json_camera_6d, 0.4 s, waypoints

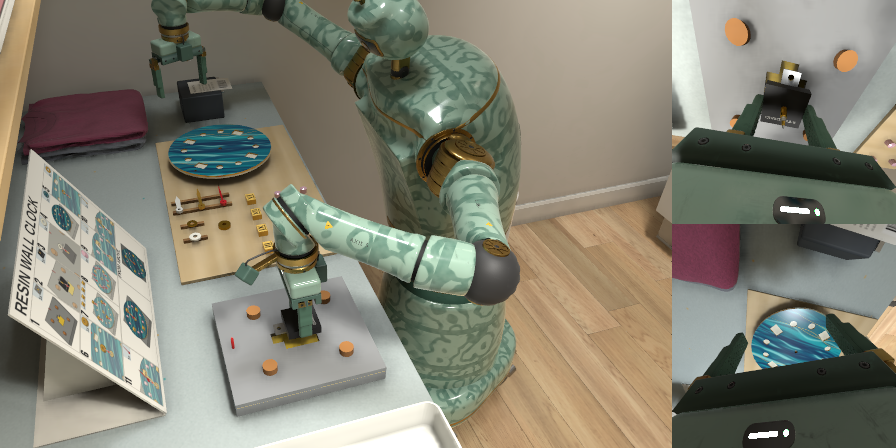R -379 -342 1546, -1 80 60, 72 -40 56, 110. L -60 154 1047, 1 80 60, -30 -57 76, 55. Base. Camera 820, 1 -80 -60
{"right": {"position": [-0.379, -0.342, 1.546], "rotation": [-0.689, -0.438, 0.577, 0.724, -0.403, 0.559], "gripper": 0.110}, "left": {"position": [-0.060, 0.154, 1.047], "rotation": [-0.954, 0.190, -0.230, -0.298, -0.573, 0.763], "gripper": 0.055}, "base": [0.000, 0.000, 0.000]}

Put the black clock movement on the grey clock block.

{"right": {"position": [-0.379, -0.342, 1.546], "rotation": [-0.689, -0.438, 0.578, 0.725, -0.403, 0.559], "gripper": 0.110}, "left": {"position": [-0.059, 0.158, 1.047], "rotation": [-0.954, 0.188, -0.233, -0.299, -0.564, 0.770], "gripper": 0.045}, "base": [0.000, 0.000, 0.000]}
